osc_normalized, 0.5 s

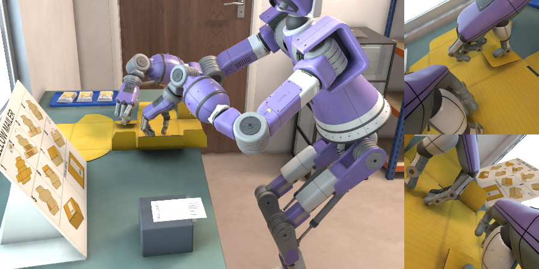R 658 -15 839, 23 21 -95, 19 95 26, 30, tips 15 16 107, 16 77 107, 6 44 75, -10 40 66. L 553 45 840, -10 -16 -98, -99 0 11, 20, tips 15 -29 125, 21 -64 125, 4 -64 125, -13 -65 122. Base. Camera 613 1393 1480, -14 -89 -44, -99 14 2

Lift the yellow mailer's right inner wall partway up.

[-0.177, -0.402, 0.320, -0.121, 0.164, 0.011, 0.39, 0.005, 0.009, 0.003, 0.000, 0.000, 0.000, 0.000, 0.000, 0.000, 0.000, 0.000, 0.000, 0.000, 0.000, 0.000, 0.000, 0.000, 0.000, 0.42, 0.000, 0.000, 0.000, 0.000, 0.000, 0.000, 0.000, 0.000, 0.000, 0.001, 0.007, 0.000, 0.000, 0.000, 0.000]
